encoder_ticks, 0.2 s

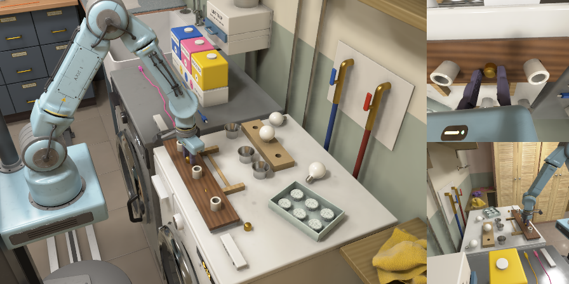R joints -1 30 -10 125 3 31 -36, 466 -49 53, -1 0 -100, -18 98 0, 29. Torso joints 522. Base. Camera 134 -1005 883, 32 72 -61, 91 -41 0
2032,2386,1930,3465,2085,2403,1641,29,522,0,0,2048

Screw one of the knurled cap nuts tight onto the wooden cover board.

2094,2376,2003,3478,2006,2387,1405,29,522,0,0,2048
